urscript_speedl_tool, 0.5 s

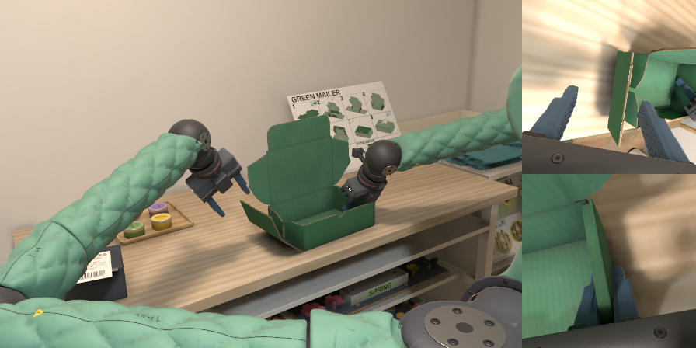R 212 543 1256, -31 82 48, 84 0 54, 9. L -88 422 1053, 33 81 48, 76 -53 37, 66. Base. Camera 566, -2 33 95, 100 5 0

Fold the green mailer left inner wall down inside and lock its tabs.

speedl(in_tool([0.000, 0.000, 0.002, 0.00, 0.00, 0.00]), a=5) # right
rq_move(238) # right
speedl(in_tool([-0.014, -0.041, 0.122, -0.01, 0.01, -0.06]), a=5) # left
rq_move(102) # left
set_base([0.000, 0.000, 0.000])
